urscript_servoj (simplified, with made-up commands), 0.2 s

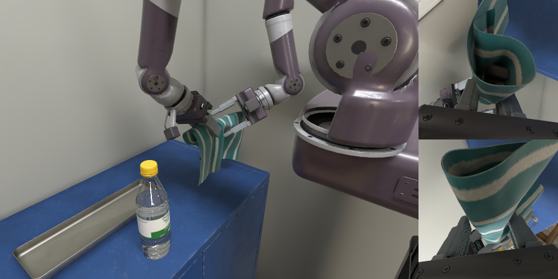R joints -5 42 32 125 -40 -76 -76, 401 -17 193, 57 68 -47, -62 -2 -78, 60. L joints 0 43 17 103 -120 -51 44, 393 39 191, -19 -67 -72, 96 2 -27, 27. Torso joints 913. Base. Camera 17 538 456, 55 -72 -42, -79 -61 2
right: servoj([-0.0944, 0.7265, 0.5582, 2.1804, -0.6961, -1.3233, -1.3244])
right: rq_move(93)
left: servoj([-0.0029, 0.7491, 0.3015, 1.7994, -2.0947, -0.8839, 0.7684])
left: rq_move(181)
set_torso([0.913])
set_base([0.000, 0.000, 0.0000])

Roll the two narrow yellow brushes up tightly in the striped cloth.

right: servoj([-0.1134, 0.8540, 0.7034, 2.0473, -0.6407, -1.7005, -1.6351])
left: servoj([0.0010, 0.9693, 0.1488, 1.6388, -2.3182, -1.1581, 1.1760])
left: rq_move(207)
